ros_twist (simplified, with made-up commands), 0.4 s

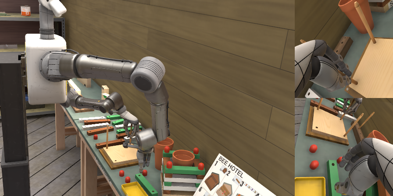R 446 -294 114, 0 0 -100, 42 91 0, 35, tips 14 25 134, 25 76 135, 6 76 135, -11 77 131. L 509 84 93, 1 1 -100, -87 50 -1, 0, tips 17 -42 134, 25 -55 135, 6 -59 136, -11 -52 132. Camera -37 -1546 926, 34 88 -33, 94 -34 7

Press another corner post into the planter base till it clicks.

right_twist: {linear: {x: -0.002, y: 0.001, z: 0.001}, angular: {x: 0.00, y: 0.00, z: 0.00}}
right_gripper: {position: 0.035}
right_thumb: {thumb_x: 0.000, thumb_y: 0.000, thumb_z: 0.000}
right_index: {index_x: 0.000, index_y: 0.000, index_z: 0.000}
right_middle: {middle_x: 0.000, middle_y: 0.000, middle_z: 0.000}
right_ring: {ring_x: 0.000, ring_y: 0.000, ring_z: 0.000}
left_twist: {linear: {x: -0.001, y: 0.001, z: -0.034}, angular: {x: 0.00, y: 0.00, z: 0.00}}
left_gripper: {position: 0.000}
left_thumb: {thumb_x: 0.009, thumb_y: -0.007, thumb_z: 0.000}
left_index: {index_x: -0.002, index_y: 0.006, index_z: -0.003}
left_middle: {middle_x: -0.001, middle_y: -0.003, middle_z: 0.002}
left_ring: {ring_x: 0.000, ring_y: 0.000, ring_z: 0.000}
